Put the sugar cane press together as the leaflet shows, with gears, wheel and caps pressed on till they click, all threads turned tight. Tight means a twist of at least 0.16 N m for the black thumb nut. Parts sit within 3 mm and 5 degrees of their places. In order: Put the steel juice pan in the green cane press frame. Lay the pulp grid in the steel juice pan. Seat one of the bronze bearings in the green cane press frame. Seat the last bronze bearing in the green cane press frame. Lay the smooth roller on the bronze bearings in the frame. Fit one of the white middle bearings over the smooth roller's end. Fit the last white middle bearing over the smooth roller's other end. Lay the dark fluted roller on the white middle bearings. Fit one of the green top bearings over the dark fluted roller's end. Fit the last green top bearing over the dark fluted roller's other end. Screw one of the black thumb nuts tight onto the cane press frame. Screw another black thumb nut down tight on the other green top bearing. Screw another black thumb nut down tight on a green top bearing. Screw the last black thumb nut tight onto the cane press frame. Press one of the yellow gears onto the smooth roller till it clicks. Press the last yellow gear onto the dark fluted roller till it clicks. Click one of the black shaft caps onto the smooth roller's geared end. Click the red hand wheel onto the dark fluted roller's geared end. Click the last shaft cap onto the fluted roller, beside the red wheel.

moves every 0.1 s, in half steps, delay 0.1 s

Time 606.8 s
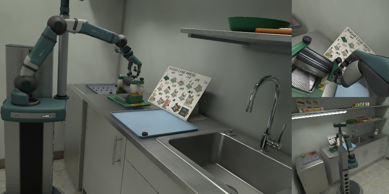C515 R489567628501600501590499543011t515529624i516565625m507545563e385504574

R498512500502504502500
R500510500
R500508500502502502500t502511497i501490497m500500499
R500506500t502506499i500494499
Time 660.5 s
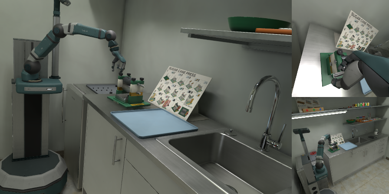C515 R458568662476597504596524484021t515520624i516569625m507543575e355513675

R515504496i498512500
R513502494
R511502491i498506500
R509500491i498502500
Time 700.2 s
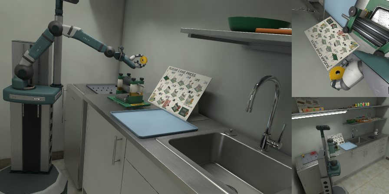C515 R501546663587470539540589480030t515516624i515577625m506545563e360510640

B543498459
B532499468
B520499481
R499500507 B508499492
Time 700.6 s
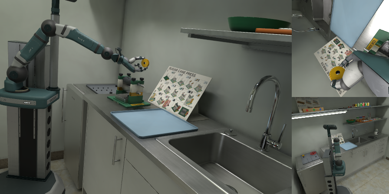C515 R503545625591470529537589476030t515516624i515577625m506545563e360510616

hold
hold
hold
hold
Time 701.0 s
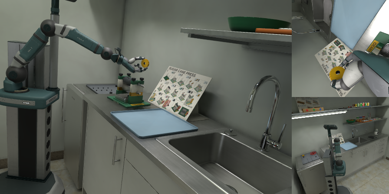C515 R503546624591470528537589475030t515516624i515577625m506545563e360510613

hold
hold
B501500501
B505500504
B510500507
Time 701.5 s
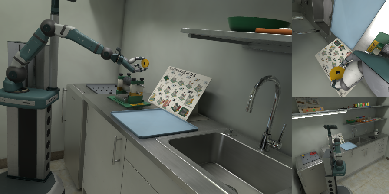C515 R503546624591470528537589475030t515516624i515577625m506545563e360510613

B515500512
B520500517
B525501522
R500500500 B530501526
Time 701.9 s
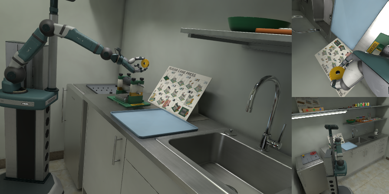C515 R502546623590470530538589476030t515516624i515577625m506545563e360510608

B534501528
R500500500500500500500 B539501530
B543502534
B548502537
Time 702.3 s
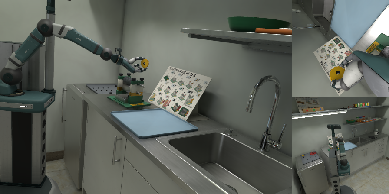C515 R502546623588470537540589479030t515516624i515577625m506545563e361510598

B552502539
B556502541
R498498500 B559503544
B562503547
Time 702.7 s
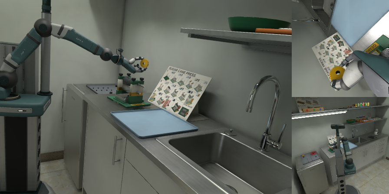C515 R501546623583470547542589484030t515516624i515577625m506545563e364510581

B565503548
B567504549
B569504551
B572504551
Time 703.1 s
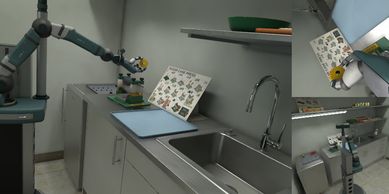C515 R500545623575470559544589490030t515516624i515577625m506545563e371510562

B574504552
B574504554
B575504555
B576504555
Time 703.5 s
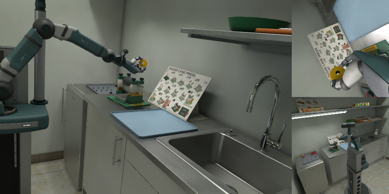C515 R500545621565470570545589497030t515516624i515577625m506545563e382510540

B576504555
B576504555
B575504555
B574504554
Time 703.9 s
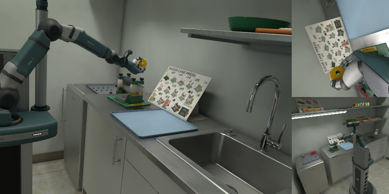C515 R500545620552470580544589505030t515516624i515577625m506545563e397510520

B573504554
B571504552
B570504551
B568504549
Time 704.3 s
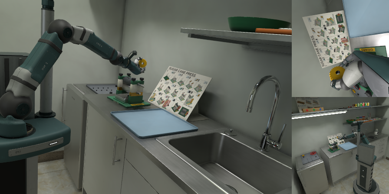C515 R499545619538470587543589512030t515516624i515577625m506545563e414510504

B565504546
B562503544
B559503542
R500500500 B556503540
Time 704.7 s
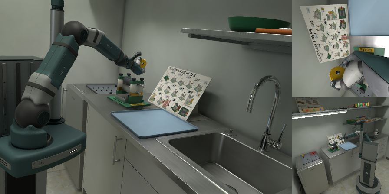C515 R499545618525470592541589518030t515516624i515577625m506545563e432510491

B553503537
B548502533
R500500500 B543502530
B539502527
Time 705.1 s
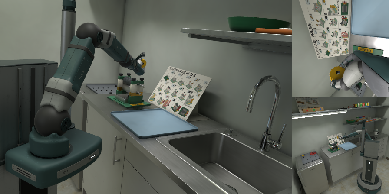C515 R500545617514470594538589523030t515516624i515577625m506545563e448510483

B535501523
B531501518
B526501516
R500500500 B520501512
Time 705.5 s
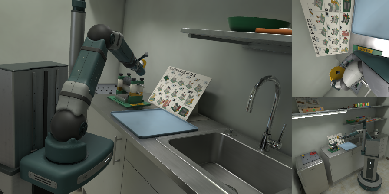C515 R500546617506470595536589526030t515516624i515577625m506545563e459510479

B515501508
B510501505
B505500503
hold
